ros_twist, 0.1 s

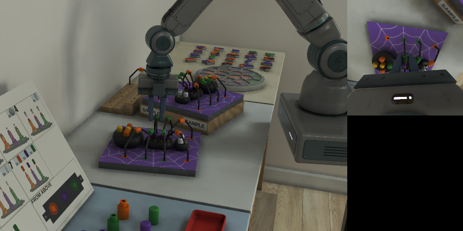R 557 114 890, 1 0 -100, -99 -16 -1, 19. Base. Camera 465 1450 1419, 3 -93 -36, -100 -5 5

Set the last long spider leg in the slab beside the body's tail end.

twist: {linear: {x: -0.004, y: 0.002, z: 0.038}, angular: {x: 0.00, y: 0.00, z: 0.00}}
gripper: {position: 0.027}
cmd_vel: {linear: {x: 0.000, y: 0.000}, angular: {z: 0.00}}
